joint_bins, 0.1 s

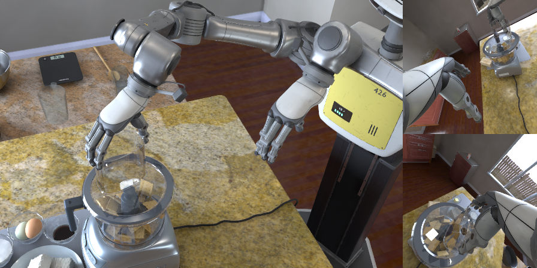R joints 95 56 -60 65 -108 82 -143, 776 -236 389, 2 1 -100, 99 -13 2, 104, tips 9 -8 133, 25 116 132, 7 119 134, -11 116 131. L joints 117 50 -68 122 90 -94 98, 527 0 440, 0 0 -100, -100 0 0, 104, tips 9 10 133, 25 -112 135, 7 -113 135, -11 -113 131. Torso joints 782. Camera 1173 376 1157, -52 -49 -70, -72 70 4

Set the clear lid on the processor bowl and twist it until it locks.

128 128 127 129 126 130 133 232 128 128 128 128 128 128 128 128 128 129 127 128 128 128 128 128 128 128 128 255 128 128 128 128 128 128 128 128 128 128 128 128 128
